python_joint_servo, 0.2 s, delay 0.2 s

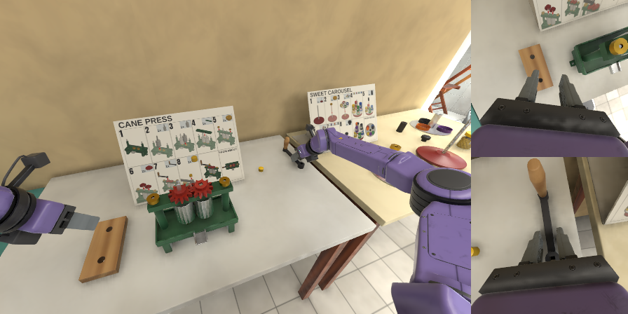R joints 110 61 53 67 94 48 -12, 676 -516 27, 59 0 -81, 0 -100 0, 30. L joints 143 69 60 124 80 85 -1, 467 216 183, 40 -23 -89, -50 -87 0, 42. Torso joints 569. Base. Camera 133 -29 539, 75 -26 -60, -33 -95 0
right.servo_j([1.927, 1.073, 0.928, 1.168, 1.634, 0.830, -0.206])
right.gripper.move(0.030)
left.servo_j([2.490, 1.205, 1.042, 2.172, 1.399, 1.478, -0.018])
left.gripper.move(0.042)
torso.move(0.569)
base.move(0.000, 0.000, 0.000)

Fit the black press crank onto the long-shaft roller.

right.servo_j([1.911, 1.070, 0.931, 1.163, 1.642, 0.815, -0.205])
right.gripper.move(0.000)
